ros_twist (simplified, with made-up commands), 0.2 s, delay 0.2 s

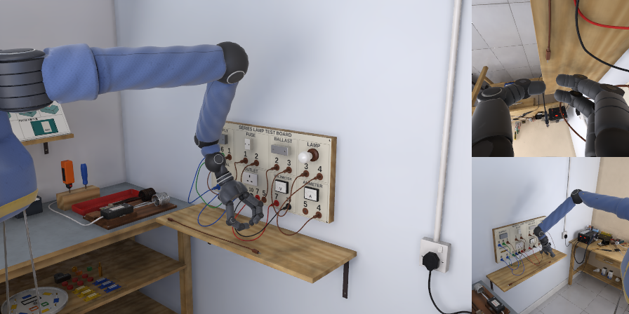R 735 -587 924, -11 -54 -83, 86 -47 19, 15, tips 0 -19 158, 15 19 159, -15 18 160. Base. Camera -832 -1059 1577, 92 31 -24, 32 -95 -1

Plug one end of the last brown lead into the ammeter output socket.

twist: {linear: {x: 0.000, y: -0.004, z: -0.008}, angular: {x: 0.00, y: 0.00, z: 0.00}}
gripper: {position: 0.015}
thumb: {thumb_x: 0.000, thumb_y: 0.000, thumb_z: 0.000}
index: {index_x: 0.000, index_y: 0.000, index_z: 0.000}
middle: {middle_x: 0.000, middle_y: 0.000, middle_z: 0.000}
cmd_vel: {linear: {x: 0.000, y: 0.000}, angular: {z: 0.00}}
